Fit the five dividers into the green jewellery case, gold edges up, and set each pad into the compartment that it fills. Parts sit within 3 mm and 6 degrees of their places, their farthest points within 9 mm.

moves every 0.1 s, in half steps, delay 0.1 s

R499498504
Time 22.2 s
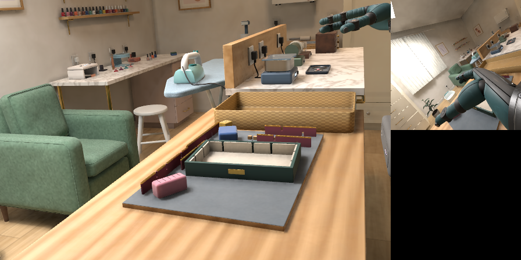C518 R559516416401517500499497600081t513490603i518589604m503590605e638499460

R494502508501498498500t500506501i500494501m500494500
R486506515501496496500t500511501i500489501m500488500
R470514527502488491500t500511501i500488501m500488500
R451524543501482486500t500512500i500489500m500488500
R433536560501474481500t500511500i500489500m500488500
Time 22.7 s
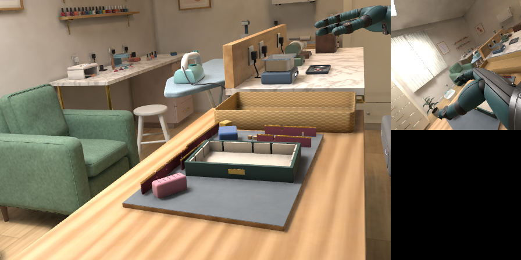C518 R556517418402519496495496600065t513500605i518577606m503578605e638498462

R420544570502470477500t500512500i500489500m500488500
R413550577506466475500t500513500i500489500m500488500
R410552578507466473500t500511500i500488500m500488500
R409556579509466474500t500510500i500487500m500488500
R410558578509466474500t500510500i500494500m500495500
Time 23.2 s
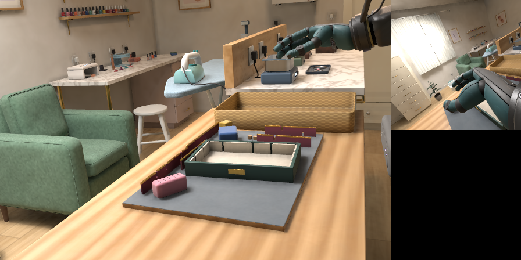C518 R540527431409535477474495596031t513517605i518561606m503561605e637492474

R409560579511466476500t500503500i500495500m500494500
R410562578513464475500t500504500m500497500
R409564579515464476500t500503499i500495499m500498499
R408566576515464476500t501511497i500491497m500496498
R407570578515466479500t500502499i500498499m500499499
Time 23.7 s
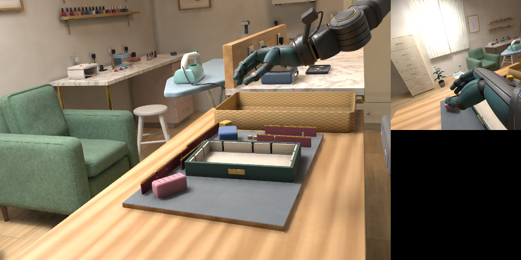C518 R522541445424552460450493586016t513524604i518552605m504554605e633490481

R406572577515466479500t500500501i500502501m500500501e441526496
R406574577517466480500
R407576575519466481500t500498501i500503501m500501501
R407578575520466483500
R405582574522466484500
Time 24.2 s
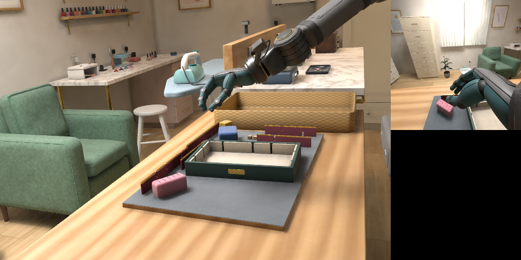C518 R503557460444567452430492571014t513526605i518553606m503553605e621496481

R405584574522466487500
R405584574522466487500
R408580574521468488500
R413574570520470490500
R428560564515476494500
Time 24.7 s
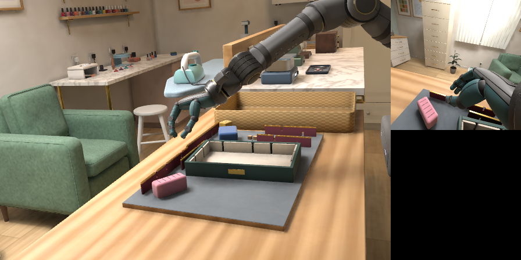C518 R485575473463580453414490551015t513526605i518553606m503553605e599511500

R449546549511482496500
R468530533
hold
hold
R499500502500500500500
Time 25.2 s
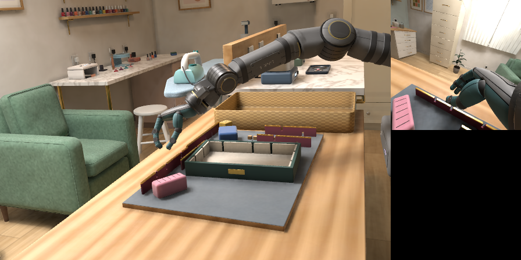C518 R477583481470584455410490541015t513526605i518553606m503553605e590531510

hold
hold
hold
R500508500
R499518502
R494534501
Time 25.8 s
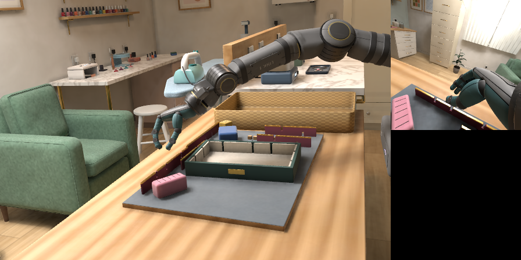C518 R476583481470584455409490541015t513526605i518553606m503553605e590531510

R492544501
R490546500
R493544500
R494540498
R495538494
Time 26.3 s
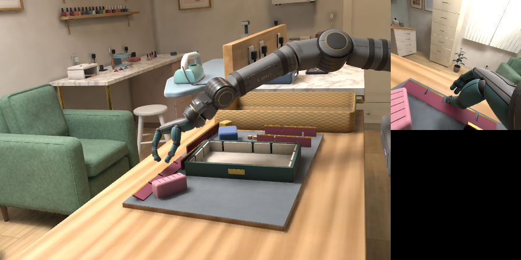C518 R475592480470584455409490541015t513526605i518553606m503553605e588537509

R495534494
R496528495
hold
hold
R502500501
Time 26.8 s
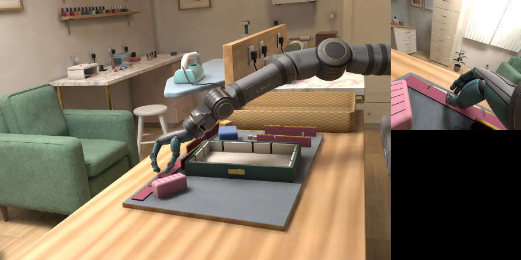C518 R474598479470584455409490541015t513526605i518553606m503553605e587543507

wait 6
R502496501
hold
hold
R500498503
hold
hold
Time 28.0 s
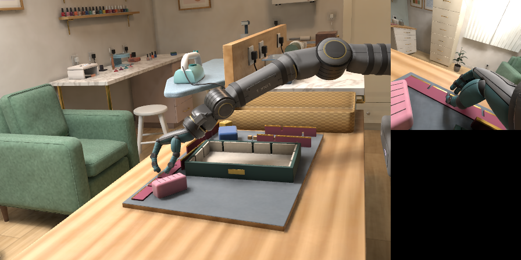C518 R474598479470584455409490541015t513526605i518553606m503553605e587542507

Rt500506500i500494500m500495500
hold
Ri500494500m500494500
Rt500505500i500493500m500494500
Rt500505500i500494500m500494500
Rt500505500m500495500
